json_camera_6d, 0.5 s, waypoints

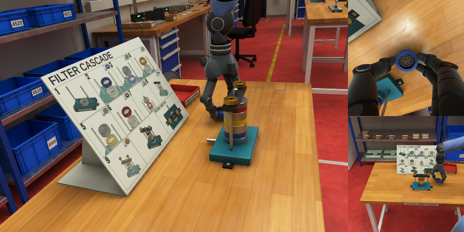R 151 -23 940, 9 91 42, 80 -31 52, 49, tips 0 -36 176, 15 36 178, -15 36 178. Base. Camera 1254, -9 -91 -41
{"arm": {"position": [0.151, -0.023, 0.940], "rotation": [-0.599, -0.286, 0.748, 0.796, -0.314, 0.517], "gripper": 0.049, "thumb": [0.000, -0.036, 0.176], "index": [0.015, 0.036, 0.178], "middle": [-0.015, 0.036, 0.178]}, "base": [0.000, 0.000, 0.000]}

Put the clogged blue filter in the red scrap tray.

{"arm": {"position": [0.125, -0.088, 0.987], "rotation": [-0.708, -0.236, 0.665, 0.701, -0.349, 0.622], "gripper": 0.036, "thumb": [0.000, -0.026, 0.175], "index": [0.015, 0.028, 0.177], "middle": [-0.015, 0.027, 0.176]}, "base": [0.000, 0.000, 0.000]}
